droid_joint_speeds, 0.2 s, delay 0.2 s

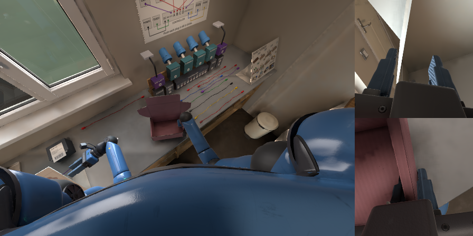R joints -16 0 93 -4 -81 16, 476 -120 46, 23 -1 -97, -1 -100 1, 13. L joints 24 -6 90 -87 -99 -113, 242 529 202, -55 83 -3, -73 -47 49, 48. Torso joints 759. Base. Camera 95 -11 886, 47 -8 -88, -16 -99 0

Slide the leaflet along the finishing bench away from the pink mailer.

[0.00, -0.01, 0.01, 0.00, 0.00, 0.00, 0.93, 0.00, -0.01, 0.02, 0.00, 0.00, 0.00, 0.49, 0.000, 0.000, 0.017, -0.06]
